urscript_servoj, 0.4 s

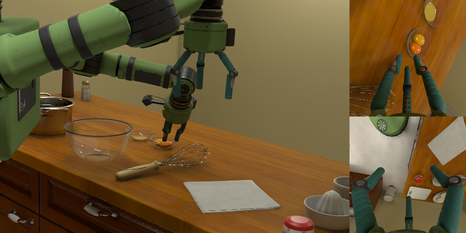R joints 112 6 -88 75 -70 100 -109, 464 34 1207, 0 0 -100, 0 100 0, 102. L joints 56 70 -65 78 50 -93 22, 428 606 962, -13 53 -84, -20 81 55, 30. Torso joints 806. Camera 362 -1074 1433, 4 97 -24, 100 -3 5
servoj([1.9550, 0.1038, -1.5293, 1.3084, -1.2187, 1.7426, -1.8986]) # right
rq_move(0) # right
servoj([0.9763, 1.2241, -1.1332, 1.3681, 0.8684, -1.6205, 0.3878]) # left
rq_move(180) # left
set_torso([0.806])

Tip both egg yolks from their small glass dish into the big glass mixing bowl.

servoj([0.9342, 1.2044, -1.1443, 1.2811, 0.8576, -1.5330, 0.3632]) # left
